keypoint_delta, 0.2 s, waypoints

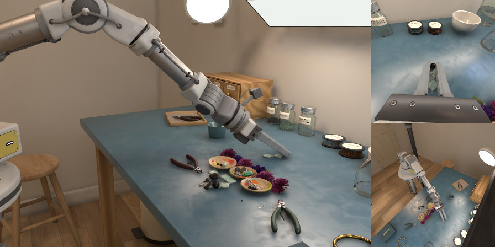R 253 313 840, 82 57 3, 4 0 -100, 14. Camera 329, 0 27 96, 100 1 0

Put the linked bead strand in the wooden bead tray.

R498483500501500486499500514
